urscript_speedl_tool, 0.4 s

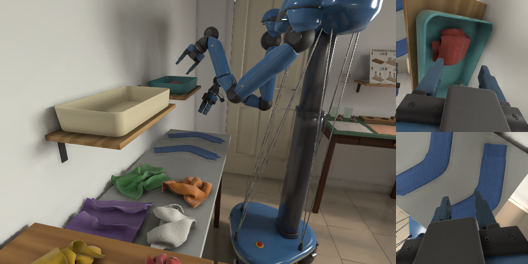R 40 393 1424, -45 85 -29, -53 1 85, 44. L -78 107 1286, -64 74 22, -74 -67 9, 65. Base. Camera 577, 1 35 94, 100 -2 0

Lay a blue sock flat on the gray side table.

speedl(in_tool([-0.055, 0.028, 0.009, -0.07, 0.03, 0.08]), a=5) # right
rq_move(137) # right
speedl(in_tool([0.030, -0.072, -0.058, -0.20, -0.05, -0.02]), a=5) # left
rq_move(86) # left
set_base([0.000, 0.000, 0.000])
